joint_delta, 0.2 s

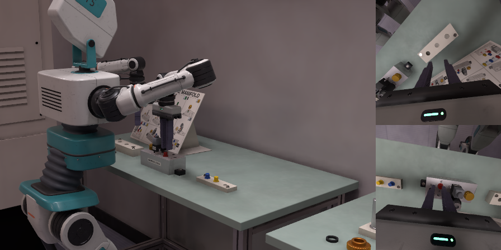R joints 117 41 -109 127 -74 77 80, 340 -141 924, 0 0 -100, -2 100 0, 21. L joints 95 45 -82 112 98 -100 -144, 412 180 956, 0 0 -100, 52 85 0, 38. Torso joints 311. Base. Camera -839 -1777 1462, 60 77 -22, 79 -62 0

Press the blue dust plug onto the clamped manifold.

R508589490503494535422511 L500499500500500500501500 B500500500
